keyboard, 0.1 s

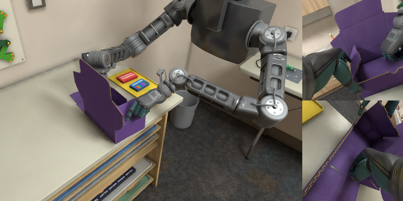R -174 743 877, -35 93 10, 53 29 -80, 0, tips 17 38 122, 20 50 120, 4 51 121, -13 56 122. L -9 673 760, -39 92 -6, 66 32 68, 62, tips 15 8 123, 12 -96 125, 6 -43 74, -10 -40 66. Base. Camera 1577, 5 61 79, 100 -8 0

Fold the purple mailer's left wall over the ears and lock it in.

L> a2 f2 w2 e2 l3 x1
